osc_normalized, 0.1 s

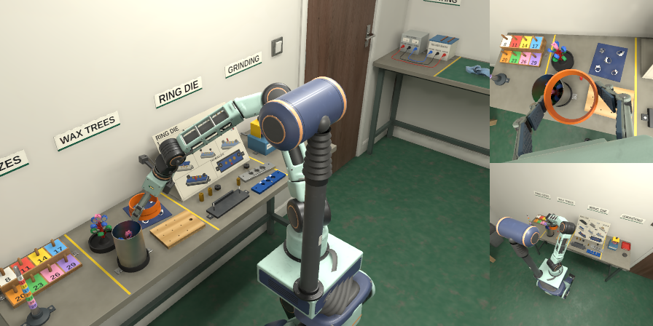R 506 285 203, 45 21 -87, 41 -91 -1, 105. Base. Camera -562 857 1135, 59 -59 -55, -72 -69 -3

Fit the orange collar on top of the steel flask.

[0.005, 0.122, 0.004, 0.003, -0.009, 0.012, -0.41, 0.000, 0.000, 0.000]
